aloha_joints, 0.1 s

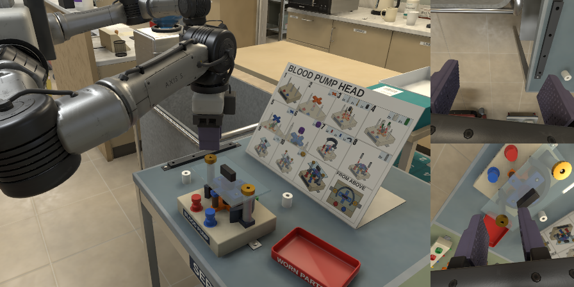R joints 137 86 -126 117 98 -99 58, 381 -471 238, 0 0 -100, 46 89 0, 37. L joints 97 14 -84 89 97 -97 75, 519 -8 250, 0 0 -100, 0 -100 0, 94. Torso joints 323. Base. Camera 156 -1045 563, 33 81 -48, 92 -38 -1
[1.689, 0.248, -1.473, 1.548, 1.685, -1.700, 1.314, 1.00, 2.396, 1.502, -2.193, 2.036, 1.709, -1.728, 1.011, 0.40, 0.323, 0.000, 0.000, 0.000]

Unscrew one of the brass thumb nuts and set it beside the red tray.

[1.689, 0.248, -1.473, 1.549, 1.685, -1.700, 1.314, 1.00, 2.342, 1.479, -2.212, 1.969, 1.681, -1.664, 1.114, 0.40, 0.323, 0.000, 0.000, 0.000]
